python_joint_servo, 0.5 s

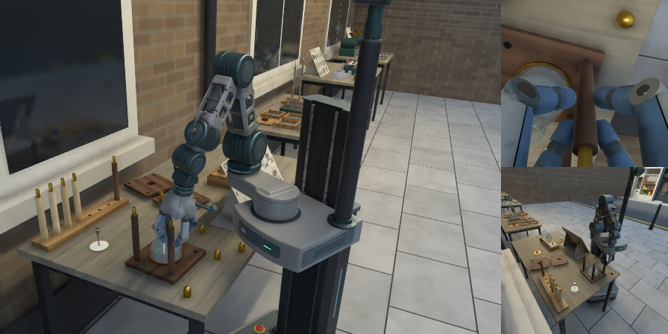R joints 90 -109 11 138 12 28 19, 343 -140 157, 11 -16 -98, 99 -10 13, 32, tips 0 -25 158, 25 0 157, 0 25 157, -25 0 157. Torso joints 594. Base. Camera 868 791 835, -61 -69 -39, -77 64 6
arm.servo_j([1.576, -1.902, 0.184, 2.407, 0.218, 0.485, 0.329])
arm.gripper.move(0.032)
arm.move_thumb(0.000, -0.025, 0.158)
arm.move_index(0.025, 0.000, 0.157)
arm.move_middle(0.000, 0.025, 0.157)
arm.move_ring(-0.025, 0.000, 0.157)
torso.move(0.594)
base.move(0.000, 0.000, 0.000)

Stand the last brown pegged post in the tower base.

arm.servo_j([1.554, -1.895, -0.066, 2.332, 0.280, 0.803, 0.244])
arm.gripper.move(0.040)
arm.move_thumb(0.000, -0.029, 0.158)
arm.move_index(0.029, 0.000, 0.157)
arm.move_middle(0.000, 0.030, 0.157)
arm.move_ring(-0.029, 0.000, 0.157)
